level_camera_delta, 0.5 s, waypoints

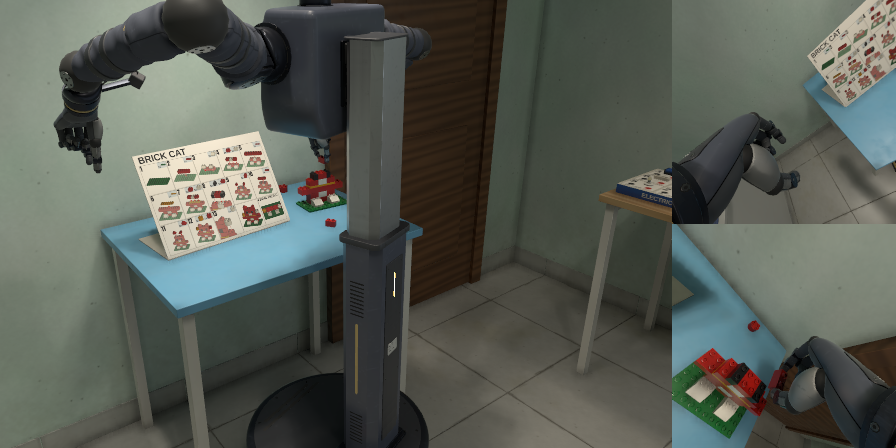R -50 569 1934, 19 97 16, -64 -1 77, 16, tips 15 25 124, 15 66 125, 7 45 63, -10 42 56, -22 42 51. L -499 349 1162, 0 100 0, 58 0 -81, 31, tips 15 -15 124, 15 -78 125, 6 -43 74, -10 -40 66, -21 -40 59. Base. Camera 722, 0 39 92, 100 1 0

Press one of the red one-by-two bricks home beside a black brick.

R529512493499515499485t501512498i502489497m500500500r500499500l500500500 L500500500500500500501t500500500i500500500m500500500r500500500l500500500 B500500500
